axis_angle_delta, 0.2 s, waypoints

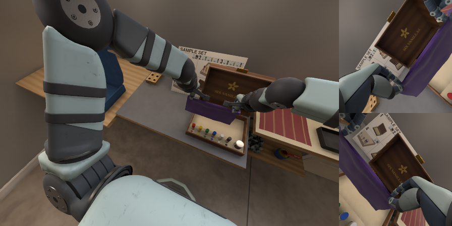R 526 -110 217, -1 0 -100, 100 7 -1, 0, tips 13 34 103, 14 46 103, 6 38 53, -9 36 47. L 526 86 217, -1 1 -100, -100 7 1, 0, tips 13 -32 103, 15 -45 104, 5 -37 53, -9 -36 47. Base. Head 24 55. Camera 120 24 649, 52 24 -82, 41 -91 0

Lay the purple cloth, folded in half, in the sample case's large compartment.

right position: 0.0 0.2 0.0; rotation: -0.95 0.31 0.04 0.1; thumb: 0.1 0.8 -0.3; index: 0.1 -0.7 -0.3; ring: 0.0 0.0 0.0
left position: 0.0 0.2 0.0; rotation: -0.97 0.22 0.06 0.1; thumb: 0.1 -1.0 -0.3; index: 0.1 1.0 -0.4; middle: 0.0 0.0 0.0; ring: 0.0 0.0 0.0
base: -0.2 -2.6 -0.2
